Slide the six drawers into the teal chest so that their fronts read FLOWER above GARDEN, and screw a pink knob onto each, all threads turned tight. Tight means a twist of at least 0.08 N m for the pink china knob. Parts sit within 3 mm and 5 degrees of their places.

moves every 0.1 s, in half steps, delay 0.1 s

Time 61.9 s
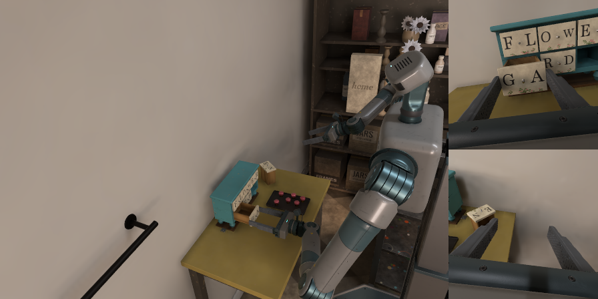C532 R585741644421544543548500588098e707672644 L503776540412500548548501588087e549755426

L453498524
L446498526
L446498526
L452498523e475486529
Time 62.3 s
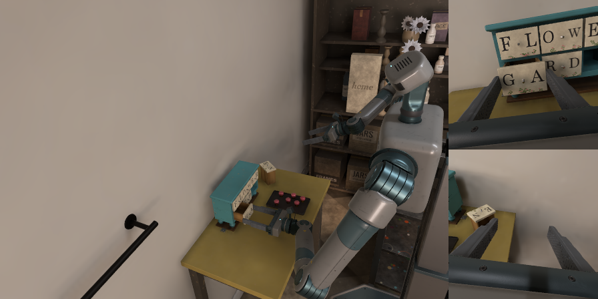C532 R585741644421544543548500588098e707672644 L495776545412500548548501588087e546754430

L460498518
L471498514
L479498509
L487498505500500500511
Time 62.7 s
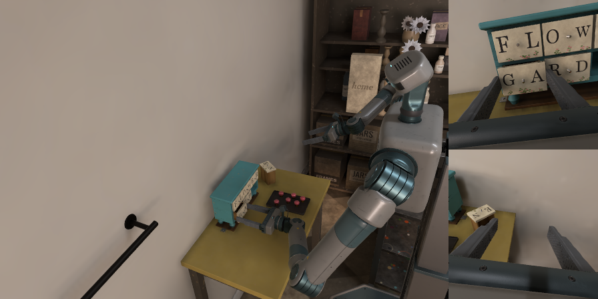C532 R585741644421544543548500588098e707671644 L489776548412500548548501588087e543752434

L493498501
hold
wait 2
L509498493
L517498490
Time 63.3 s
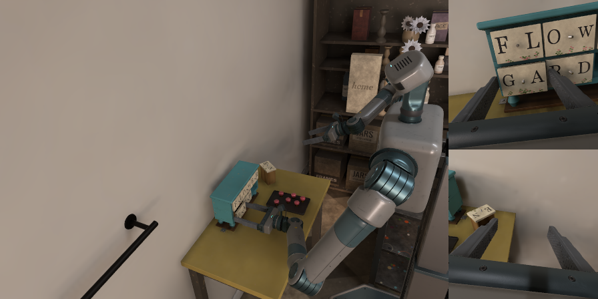C532 R585741644421544543548500588098e707671644 L488776548412500548548501588098e543752434

L518498488
L513498490
hold
hold
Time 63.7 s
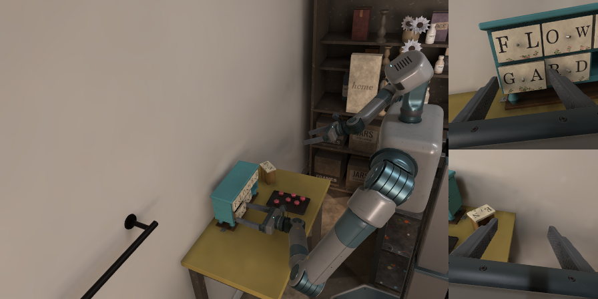C532 R585741644421544543548500588098e707671644 L490776547412500548548501588098e544752433

hold
L501498498500500500460
L501498498500500500460
L501498498500500500461
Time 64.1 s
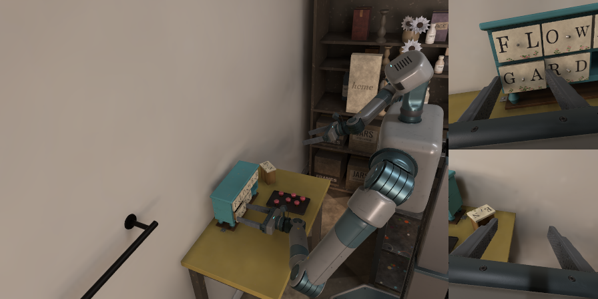C532 R585741644421544543548500588098e707671644 L490776547412500548548501588058e544752433

hold
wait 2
L498498499
L493498501
L490498503
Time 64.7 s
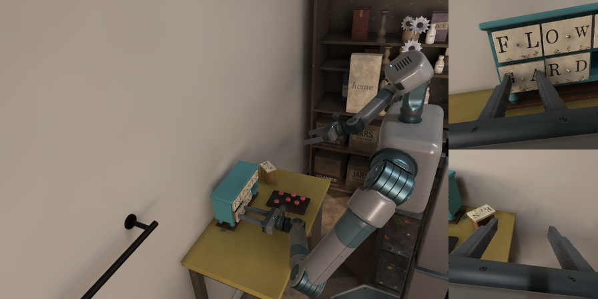C532 R585741644421544543548500588098e707671644 L490776547412500548548501588048e544752433

L488498504
L490498504
L490498503
L493500501
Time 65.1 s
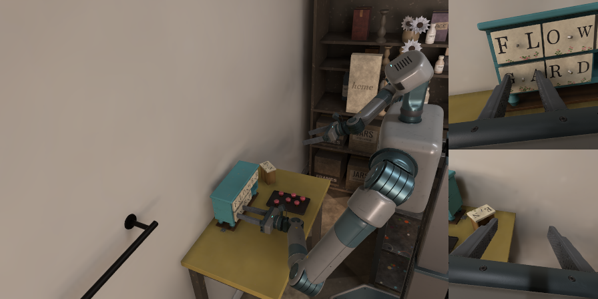C532 R585741644421544543548500588098e707671644 L488776548412500548548501588048e543752434

L494498500
hold
L498498499
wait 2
R496498498497502501514 L510498491
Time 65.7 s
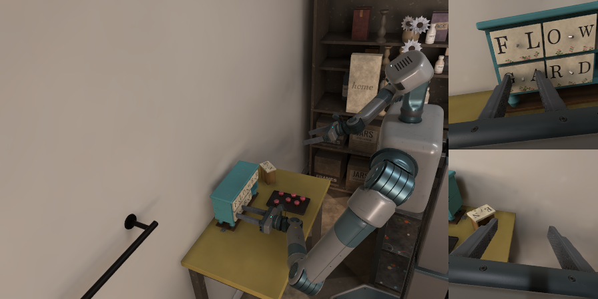C532 R585741643421544543548500588098e707671644 L488776548412500548548501588048e543752434

R489502500493504501500 L522498483501500498500
R461518510474512505500 L542496465498500495500
R431536521456520508500 L552490446496500490500
R398552527435532512500 L546480424490498481500e498486426
